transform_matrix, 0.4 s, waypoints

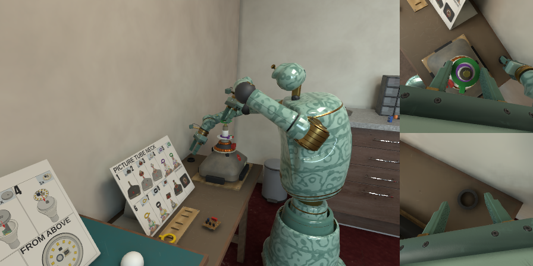R 655 -263 66, 46 21 -87, 41 -91 0, 66. L 454 -105 318, 46 25 -86, 47 -88 0, 51. Base. Camera 431 1243 665, 11 -95 -30, -99 -12 0
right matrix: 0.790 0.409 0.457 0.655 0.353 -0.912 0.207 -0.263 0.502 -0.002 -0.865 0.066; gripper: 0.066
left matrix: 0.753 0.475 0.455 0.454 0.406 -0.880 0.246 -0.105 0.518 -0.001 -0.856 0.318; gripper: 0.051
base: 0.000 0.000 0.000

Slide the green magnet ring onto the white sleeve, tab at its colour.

right matrix: 0.790 0.410 0.457 0.655 0.354 -0.912 0.207 -0.262 0.501 -0.002 -0.865 0.067
left matrix: 0.748 0.481 0.457 0.452 0.415 -0.877 0.243 -0.112 0.518 0.008 -0.855 0.315; gripper: 0.041
